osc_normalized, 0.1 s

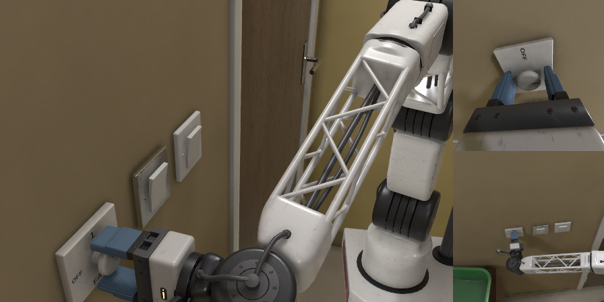R 760 -546 1331, -19 -98 0, 0 0 100, 54. Camera 1163 -336 1734, -86 -14 -50, -16 99 0

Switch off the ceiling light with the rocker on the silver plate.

[0.002, 0.026, 0.001, 0.000, 0.000, 0.000, -0.14]
